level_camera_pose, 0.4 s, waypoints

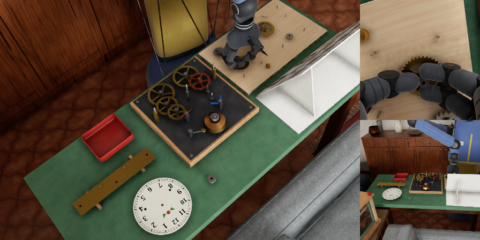R 113 1084 914, 0 100 0, -93 0 -37, 0, tips 0 -13 158, 15 8 159, -15 10 160. Camera 1929, -8 84 53, 100 10 0
R528771479500600500407500463000t500500500i500500500m500500500

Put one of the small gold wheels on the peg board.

R528771479500600501407500463010t500493500i500509500m500508499
